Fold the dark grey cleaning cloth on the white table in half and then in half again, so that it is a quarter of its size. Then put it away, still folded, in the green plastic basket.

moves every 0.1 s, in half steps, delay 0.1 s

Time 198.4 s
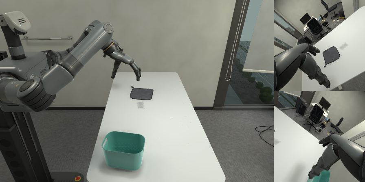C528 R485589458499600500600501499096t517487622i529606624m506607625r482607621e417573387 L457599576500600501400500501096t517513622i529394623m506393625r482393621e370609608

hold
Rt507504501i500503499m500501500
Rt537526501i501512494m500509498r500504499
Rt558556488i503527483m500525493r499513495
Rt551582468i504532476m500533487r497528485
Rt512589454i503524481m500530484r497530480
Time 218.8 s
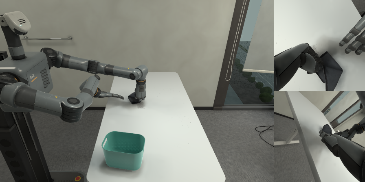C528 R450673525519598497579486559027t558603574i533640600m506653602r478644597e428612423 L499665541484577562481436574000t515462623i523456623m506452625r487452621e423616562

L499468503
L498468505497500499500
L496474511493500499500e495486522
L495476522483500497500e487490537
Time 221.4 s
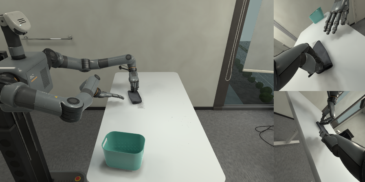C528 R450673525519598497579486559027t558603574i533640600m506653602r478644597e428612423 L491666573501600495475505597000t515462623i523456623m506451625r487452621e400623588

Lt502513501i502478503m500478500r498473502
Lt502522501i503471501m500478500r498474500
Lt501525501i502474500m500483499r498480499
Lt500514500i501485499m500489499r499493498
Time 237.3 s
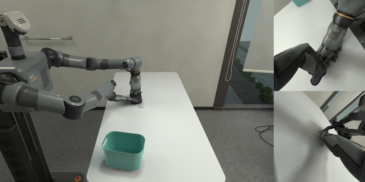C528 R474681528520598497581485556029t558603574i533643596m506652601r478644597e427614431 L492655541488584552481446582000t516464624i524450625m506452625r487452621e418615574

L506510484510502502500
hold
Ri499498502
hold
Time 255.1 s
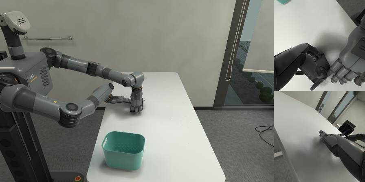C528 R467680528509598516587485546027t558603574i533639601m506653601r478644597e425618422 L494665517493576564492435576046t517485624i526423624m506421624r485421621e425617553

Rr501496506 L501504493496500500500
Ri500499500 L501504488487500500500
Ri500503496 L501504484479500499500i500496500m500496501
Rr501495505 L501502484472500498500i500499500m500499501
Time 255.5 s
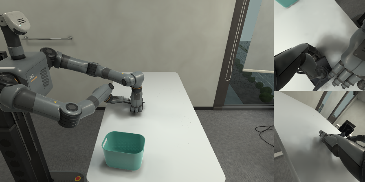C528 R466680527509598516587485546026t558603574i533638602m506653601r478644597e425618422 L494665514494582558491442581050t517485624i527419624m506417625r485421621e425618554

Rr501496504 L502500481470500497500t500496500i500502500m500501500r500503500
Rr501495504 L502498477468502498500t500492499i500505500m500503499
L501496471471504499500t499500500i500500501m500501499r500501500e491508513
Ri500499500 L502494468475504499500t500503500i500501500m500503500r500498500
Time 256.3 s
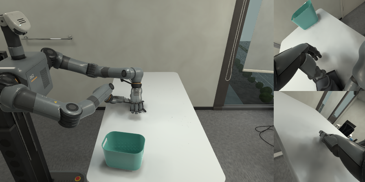C528 R466680528508598516587485546027t558603574i533640600m506653601r478644597e425618422 L495658502499598521495479598046t517484624i526422625m506421625r485421621e422621559

Ri500499500 L500452513486500498500
L500478509494500501500
hold
Ri501505494
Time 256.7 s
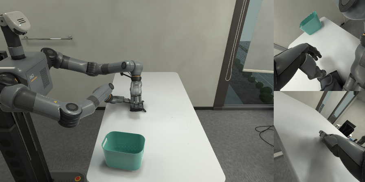C528 R466680528509598516587485546026t558603574i533637604m506653601r478644597e425618422 L494652504499599514495486599047t517485623i526422625m506421625r485421621e421620562

hold
hold
hold
hold
Ri500499500
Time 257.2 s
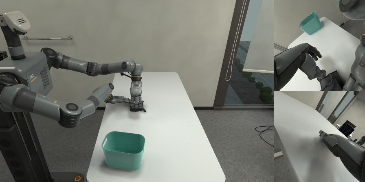C528 R466680528509598516587485546027t558603574i533640600m506653601r478644597e425618422 L494652504499599514495486599047t517485623i526422625m506421625r485421621e421620562

Ri500503496
L502500504
L504498527506502499500
L509496556513502500500
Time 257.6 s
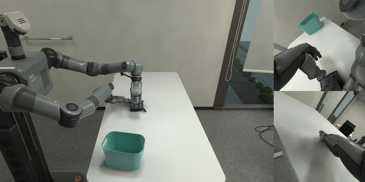C528 R466680528509598516587485546027t558603574i533640601m506653601r478644597e425618422 L495652505499599515495485599047t517485623i526422625m506421625r485421621e421620563

Ri500499500 L514494575518502500500
Ri500503496 L514494584520504499500
L512504585521504501500
L508516582519502502500
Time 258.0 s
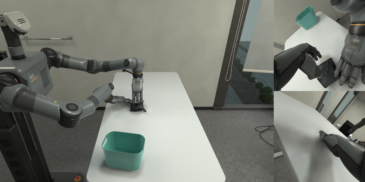C528 R466680528509598516587485546027t558603574i533639602m506653601r478644597e425618422 L497651522500596528497472596047t517485623i526422625m506421625r485421621e421615567

L506534564512500501500
L502552537503500501500
Ri500499500 L502548504489500501500
Ri500503496 L503534479479500499500
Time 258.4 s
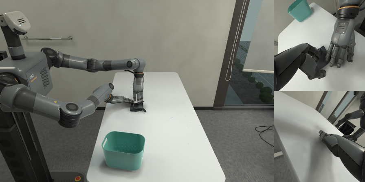C528 R466680528509598516587485546027t558603574i533640600m506653601r478644597e425618422 L498659533499594533498467594047t517485623i526422625m506421625r485421621e419618569

Rr501495506 L505526469472500498500
L506526471469500499500
L505524478471500500500
Ri500499500 L507520486475500499500
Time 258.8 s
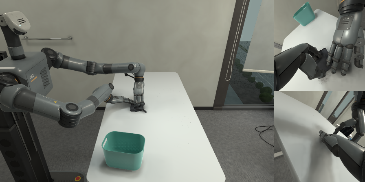C528 R466680528509598516587485546027t558603574i533640600m506653601r478644597e425618422 L499665526499599512498487599047t517485623i526422624m506421625r485421621e418622567

L505518491481500498500
L501516497488500499500
Ri501505494 L500508500494500501500
Rr501496505
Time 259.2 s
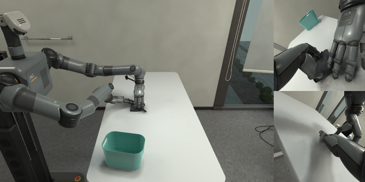C528 R466680528509598516587485546026t558603574i533637604m506653601r478644597e425618422 L499668524500600500498500600046t517485623i526422624m506422624r485421621e417624567

hold
hold
Rr500497503 L502492499
Ri500499500 L502480499
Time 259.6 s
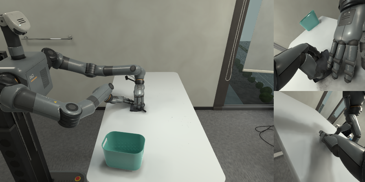C528 R466680528509598516587485546027t558603574i533640600m506653601r478644598e425618422 L499668524500600500498500600046t517485623i526422624m506422624r485421621e417624567

Ri500503496r500498502 L503464501
Rr501496505 L501450502
Rr501495505 L500444500
L500448500
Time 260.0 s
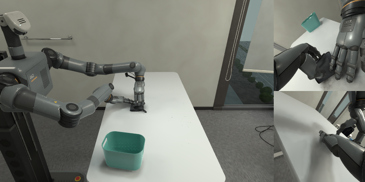C528 R466681528508598516587485546027t558603574i533640601m506653601r478645596e425618422 L499659524500600500498500600046t517485623i526422624m506422624r485421621e417621569

Ri500499500 L501468502
Ri500503496r501495505 L503488501
hold
hold
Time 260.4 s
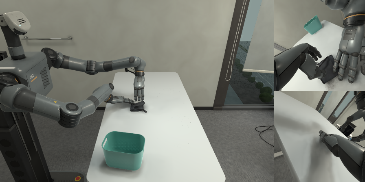C528 R466680528508598516587485547027t558603574i533639602m506653601r478645596e425618422 L500653524500600500498500600046t517485623i526422624m506422624r485421621e418620569

R499498498 Lt500502500i500497500m500498500r500498500
R499492498r501495506 Lt500508500i501492500m500492500r499492500
R500488500i500499500 Lt500513500i501487500m500487500r499487500
R495482498i500503496e499498494 Lt500517500i501485500m500483500r499484500
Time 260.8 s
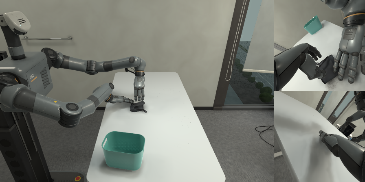C528 R466679528508598516587486547027t558603574i533640600m506653601r478642599e425617422 L500653524500600500498500600056t517489624i527417625m506417625r484416621e418620569

R475474490r500498502 Lt500518499i502483500m500482500r499486499
R456466477r500502498 L497500499t500516498i501485499m500484500r499484500
R447448450500504500500r500504496 L495500498r499489500
R451434421498508501500i500499500r500504496 L494500496500498500500
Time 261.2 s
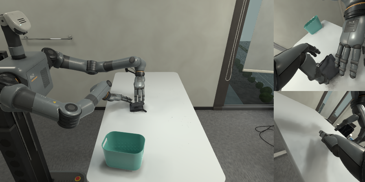C528 R460673524507599516588486546027t558603574i533640600m506653601r478641601e425615414 L499654524500600500498500600096t517510622i529396624m506395625r482396621e418620569

R475430401496512502500r500502497 L493500495
R502432388496514502500e478458408 L493502495500498500500
R515432382495516503500i501505494e469456404 L493504495500498500500
R516432381495516503500 L491504495500498500500e493502512
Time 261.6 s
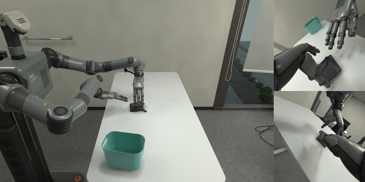C528 R456658502508599513592487538026t558603574i533637604m506653601r478644597e420606394 L498654523500600500497500600096t517513622i529394624m506393625r482393621e417621570

R516432381495516503500 L491504495500496500500
R516432381495516503500 L491504495
R515432382496516502500 L492506497
R516430380496516502500i500499500 L495508498
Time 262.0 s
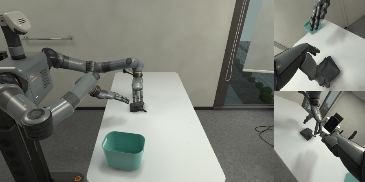C528 R460643476509599509596489527027t558603574i533640600m506653601r478644597e409594375 L496655522500600500495500600096t516513622i529394624m506393625r482393621e415622572

R514434380495516503500i500503496 L496508497
R511438379495518504500 L499510498
R506442378497520504500 L500510500
R500446374497520504500 L500510500
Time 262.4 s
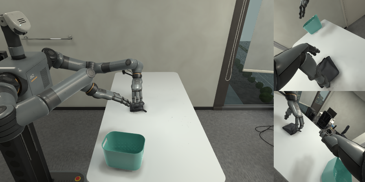C528 R463630450508600506599492514027t558603574i533640601m506653601r478644597e390581363 L496657522500600500495500600096t517513622i529394624m506393625r482393621e415623572

R492454373497522504500 L498508501
R489460370497524504500i500499500 L498512501
R484466370496524506500i500503496 L500526500
R482468369496526506500 L500542500
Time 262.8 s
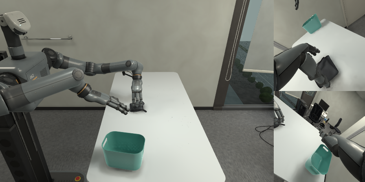C528 R461620421506600503600494498027t558603574i533638602m506653601r478644597e366568359 L496660522500600500495500600096t517513622i529394624m506393625r482393621e414624571

R483470371498526505500 L500546500
R482472369498526505500 L500542500
R480472370498526505500 L500532500
R481472372498524505500i500499500e449478518 L500522500
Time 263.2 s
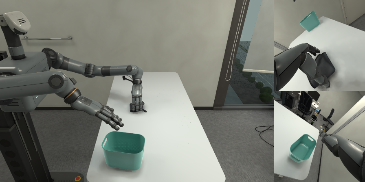C528 R457614393502600501598498478027t558603574i533640600m506653601r478644597e348558363 L496669522500600500495500600096t517513622i529394624m506393625r482393621e413627570

R484476392500520504500i500503496
R489482421499516503500
R494492459
hold
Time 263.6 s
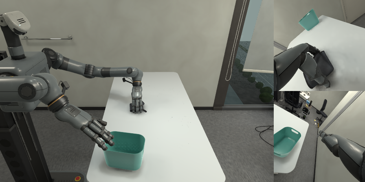C528 R454609372500600500594500465027t558603574i533640600m506653601r478644597e343556366 L496671522500600500495500600096t517513622i529394624m506393625r482393621e413627570

Ri500499500 L499502503500498500500
R501500502
L500502500
Ri501505494
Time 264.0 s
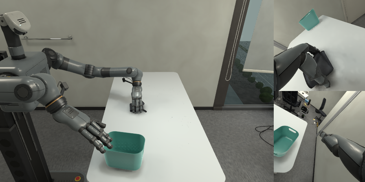C528 R453609372500600500594500465026t558603574i533637603m506653601r478644597e343556366 L496671522500600499494501600096t517513622i529394624m506392624r482393621e413628570

hold
hold
Lm500501500
hold
